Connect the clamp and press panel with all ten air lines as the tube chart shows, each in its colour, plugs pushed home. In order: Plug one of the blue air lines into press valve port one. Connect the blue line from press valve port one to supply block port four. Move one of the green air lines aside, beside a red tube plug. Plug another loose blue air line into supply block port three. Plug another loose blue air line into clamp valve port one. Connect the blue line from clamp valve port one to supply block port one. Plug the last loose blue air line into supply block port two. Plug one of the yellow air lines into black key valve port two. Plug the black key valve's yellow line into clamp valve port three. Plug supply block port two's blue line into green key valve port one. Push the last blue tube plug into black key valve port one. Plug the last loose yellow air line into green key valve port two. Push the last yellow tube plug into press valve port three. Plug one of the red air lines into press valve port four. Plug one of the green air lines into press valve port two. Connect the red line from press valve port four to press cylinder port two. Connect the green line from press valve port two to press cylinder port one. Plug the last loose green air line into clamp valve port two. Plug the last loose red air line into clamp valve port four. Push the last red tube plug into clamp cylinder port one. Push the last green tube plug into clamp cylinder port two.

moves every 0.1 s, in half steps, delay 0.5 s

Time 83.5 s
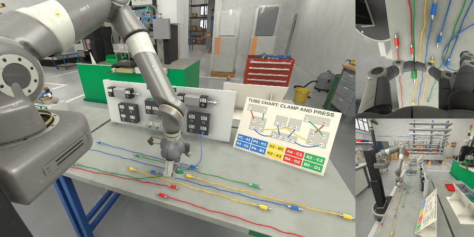C527 R496633386501600503534497594000t500487658i530615665m500508661r470617664e447479411

R512518496i500498501m500493496
R506508499t500505497i500497503r500499500
R502502501i500495504m500492495r500497502
Rt500506497i500492505m500491495r500496503
Ri500494504m500490494r500498501
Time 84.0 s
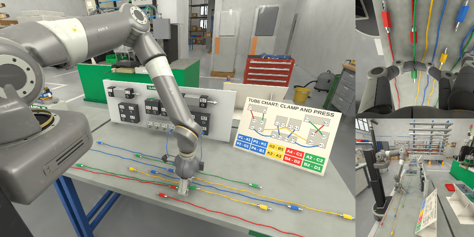C527 R507649381501600503534497594000t500487658i530617663m500508661r470618663e461497411

Ri500492505r500499501
Rt500504498i500493504m500494496r500501499
Rt500503498i500498501m500494497r500505496
Ri500503498r500506495
Ri500506496r500508494
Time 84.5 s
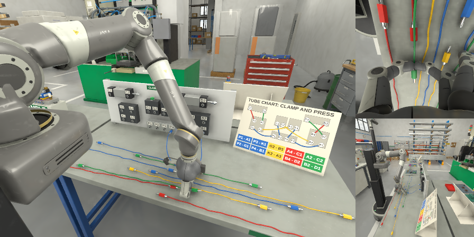C527 R509651381502600503534496594000t500487658i530609669m500508661r470611668e463500411

Rt500504498r500506496
Rt500503498i500505497m500496497
Rt500498499i500509494m500502498r500505496
Rt500494499i500512491m500508499r500505496
Rt500493500i500512490m500509500r500505496
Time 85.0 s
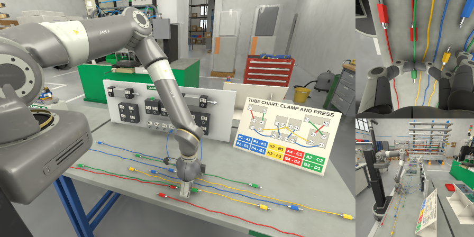C527 R509651381502600504534496594000t500487658i530606671m500508661r470608670e463500411

Rr500506495
hold
Rr500505496
Rr500505496
R500490500r500505496
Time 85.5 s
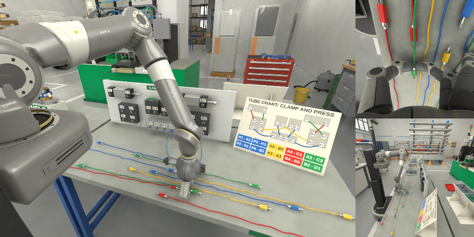C527 R509651381502600503534496594005t500484657i530619662m500512659r470613667e463500411

R500476500r500505496
R503456499r500505496
R507440497r500505495
R529434492e496452488
R557436488e510464483
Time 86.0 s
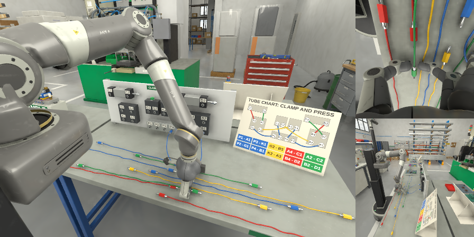C527 R509651381502600503534496594014t500480658i530624657m500517660r470617663e462500411

R580442484e525478478
R591450481
R595460479
R599464481
R600472479
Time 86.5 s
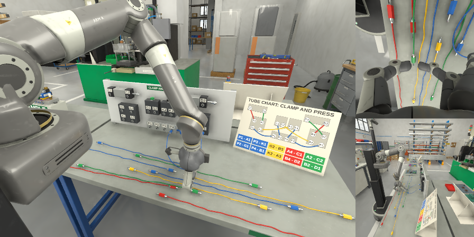C527 R511638380502600504533496594014t500480658i530625656m500517660r470623658e461489409

R601480480
R601486480
R601490480
R602496478
R602500478
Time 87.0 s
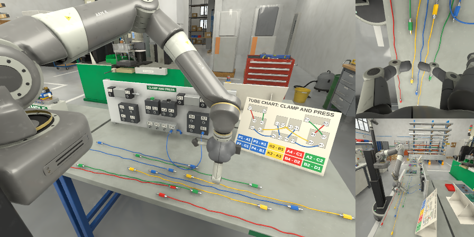C527 R539624375502600503533496594014t500480658i530625656m500517660r470624657e471486402

R604506479
R603514481
R596520481
R588524483
R577526486
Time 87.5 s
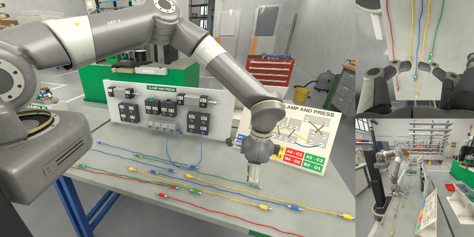C527 R567621368501600503534497594014t500480658i530625656m500517660r470624657e487495391

R563526489
R553526490
R542526493
R531532495
R520532498
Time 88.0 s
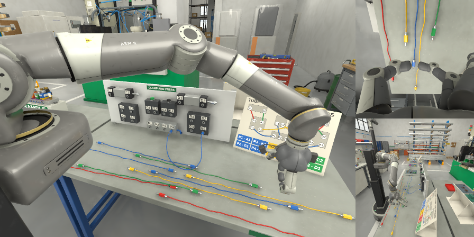C527 R593626363501600503534497594014t500480658i530625656m500517660r470624657e503512373

R509520501
R503506502
hold
hold
hold
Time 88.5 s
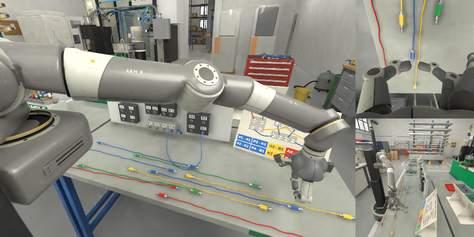C527 R605634360501600503534497594014t500480658i530625656m500517660r470624657e510532353

hold
hold
R490522501
R481544500
R484546500
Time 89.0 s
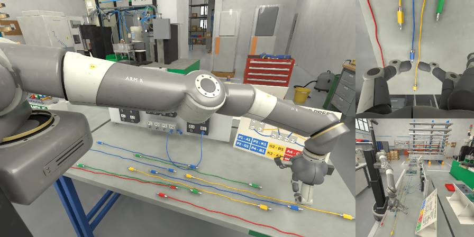C527 R605636360502600503534496594014t500480658i530625656m500517660r470624657e511537348

R494536499500502500500
R497534498e498570431
R495526497e496568427
R493514500e498534461
Re501508487
hold
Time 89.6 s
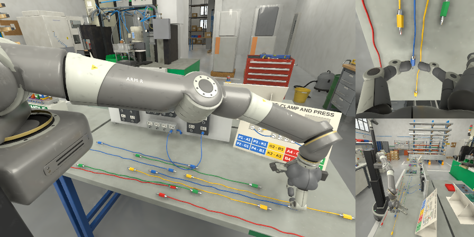C527 R603643361502600503534496594014t500480658i530625656m500517660r470624657e509538351

hold
R501500498
hold
hold
hold
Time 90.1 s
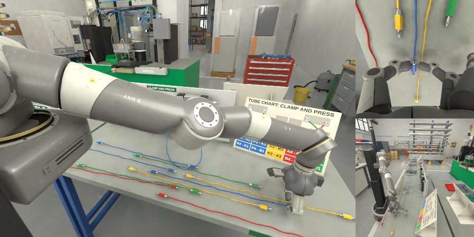C527 R602648361501600503534496594014t500480658i530625656m500517660r470624657e508549339

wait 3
Re499510490
R500498500e498520480
Re499522478
R500500500e500516488
R500502500e502510497
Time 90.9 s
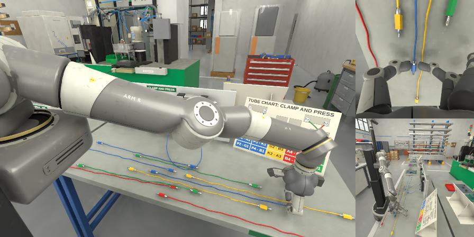C527 R602648360502600504534496594014t500480658i530625656m500517660r470624657e509549339

Re503506499
Re503502499
Re502502501
hold
hold
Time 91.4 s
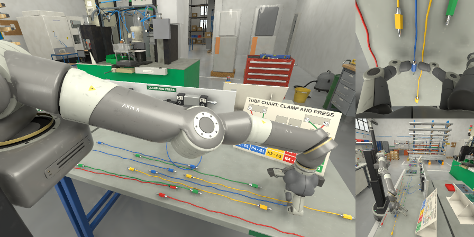C527 R602648360501600503534496594014t500480658i530625656m500517660r470624657e508553335

hold
R500500500
R503496499e507492507
R507492497
R509484496498500499500
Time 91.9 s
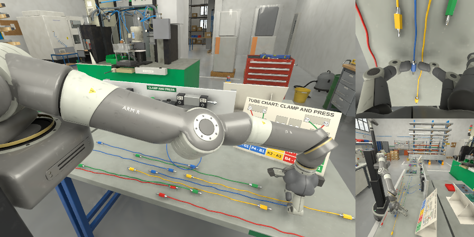C527 R602648360501600504534496594014t500480658i530625656m500517660r470624657e508554335

R509480496e508470533
R509476496e508456545
R506474501e506454544
R507470497e504454543
R501468498e503452544
R494470501e500450542
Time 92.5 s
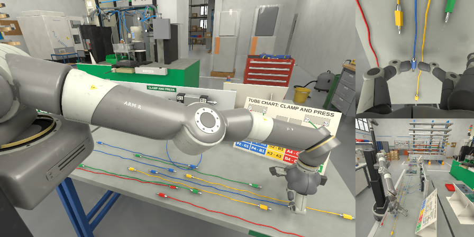C527 R604646360502600503534497594014t500480658i530625656m500517660r470624657e509552337

R492474505
R491478504
R489480503
R489484503
R492490502501500503500
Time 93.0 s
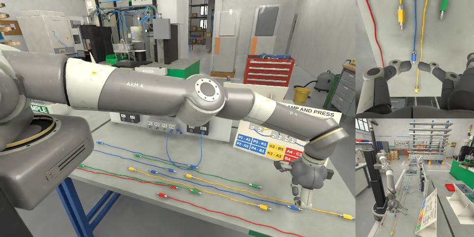C527 R605638359502600503534497594014t500480658i530625656m500517660r470624657e511539349

hold
R498500499
hold
R499498502
hold
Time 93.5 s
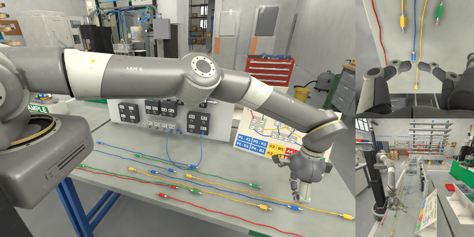C527 R603633360502600503534497594014t500480658i530625656m500517660r470624657e509528358

R501504498
R500516500e501512503
R500532500e499528506
R499544502e500542504
R500548500e499546502
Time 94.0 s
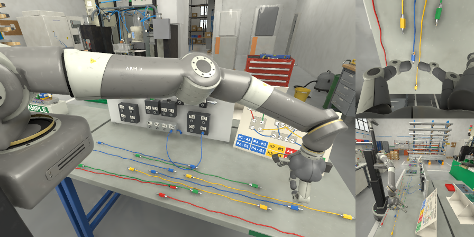C527 R602633360501600503534497594014t500480658i530625656m500517660r470624657e509528358

R501544498e499544502
R500532500e499534502
R500516500
hold
hold
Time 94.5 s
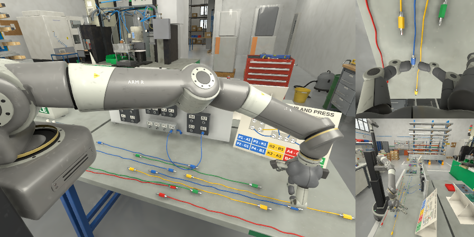C527 R602641361501600503534497594014t500480658i530625656m500517660r470624657e509534358

hold
hold
R497514501
R496524500
R497524501499500497500
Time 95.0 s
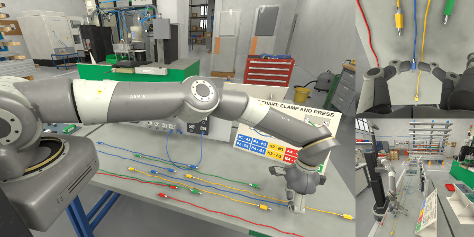C527 R603646360501600503534497594014t500480658i530625656m500517660r470624657e510542358

R501516503
R499510502500500500500
hold
hold
hold
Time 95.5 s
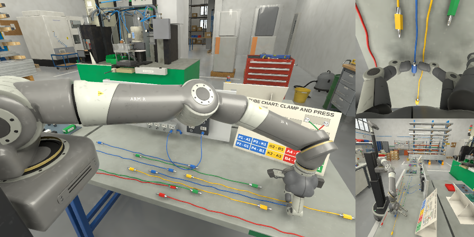C527 R602650360501600503534497594014t500480658i530625656m500517660r470624657e510544357

hold
hold
hold
R500500500t500505500m500495500
hold
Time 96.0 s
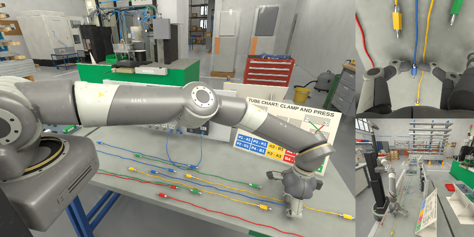C527 R602652360501600503534497594014t500480658i530625656m500517660r470624657e509545357

Rm500495500
Rt500504500m500495500
Rm500495500
Rt500501500m500498500
Rt500503497i500498502m500492495r500497503
Rt500509494i500496504m500485490r500495505
Rt500513491i500493506m500479485r500493506
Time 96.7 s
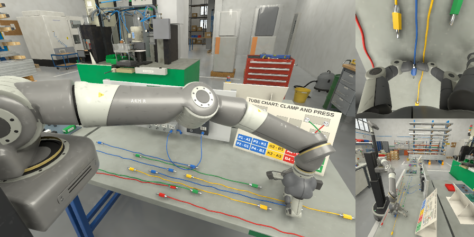C527 R602652360501600503534497594005t500484658i530625656m500513660r470624657e509546357

Ri500492506r500492506
R500494500t500514491i500492506m500478485r500492506
R500486500i500492506r500492506
R499472502i500492505r500492505
R496458502i500492505r500492505
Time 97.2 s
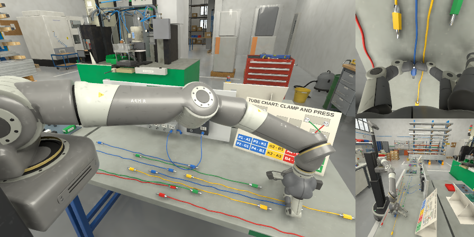C527 R602652360501600503534497594002t500485658i530624657m500511660r470623658e509546357

R484448511500496500500i500492505r500492505
R459448529500490500500i500492505r500492505
R435456549500480500500i500492504r500493504
R418470560497466501500i500492504r500496502
R412482563496452502500
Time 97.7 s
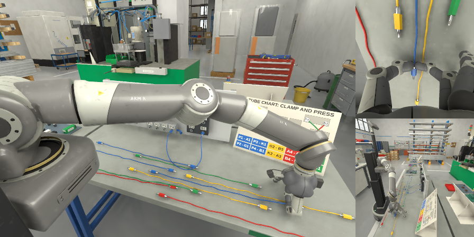C527 R602649360501600503534497594001t500486658i530611667m500510660r470610668e509543359

R411490565497444501500
R411492565497440501500i500498501r500498500
R409494564497436501500
R412494563497434501500t500513492r500497501
R412496563497434501500
